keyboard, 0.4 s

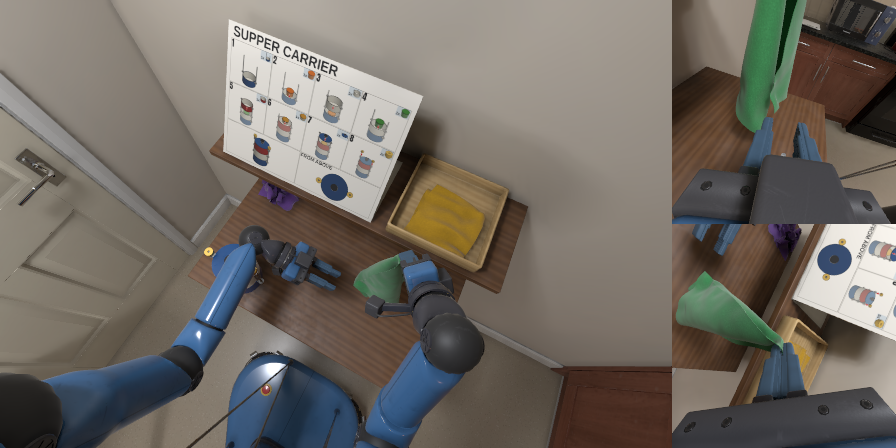R 149 606 189, -4 69 73, -29 -70 65, 2. L 5 835 204, 87 34 -36, -35 -8 -93, 28. Base. Camera 1037, 2 92 40, 100 -2 0

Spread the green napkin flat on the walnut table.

R> d4 s2 q5 L> d3 f1 s3 k3 q1 j1
